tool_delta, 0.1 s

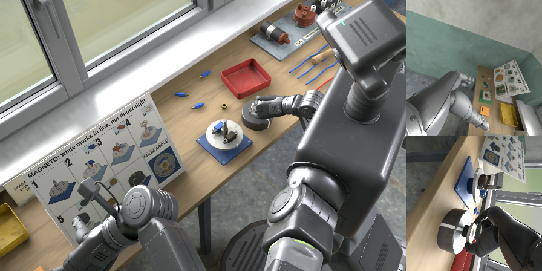R 174 1172 949, -23 64 73, -95 0 -31, 29, tips 15 17 124, 15 77 125, 6 45 62, -10 43 56, -22 42 51. L -274 775 293, -66 65 38, 38 -14 91, 96, tips 15 12 123, 21 -106 124, 4 -106 125, -13 -107 122, -28 -104 102. Base. Camera 1237, -1 81 58, 100 2 0

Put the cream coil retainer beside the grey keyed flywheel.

R501500500500500500485t501507499i501493499m500499501r500500500l501499501 L500500500 B500500500
